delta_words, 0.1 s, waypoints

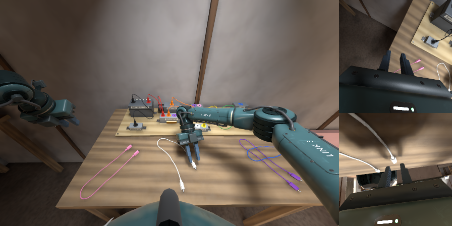R 109 469 272, 19 72 -67, 96 0 28, 26. L -383 301 321, -11 90 41, 97 0 26, 26. Base. Head 0 38. Camera 511, 0 62 79, 100 0 0

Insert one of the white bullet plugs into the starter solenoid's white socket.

R down 8 near 3 tipaway 1 L up 1 tipaway 0 B500500500 E503499
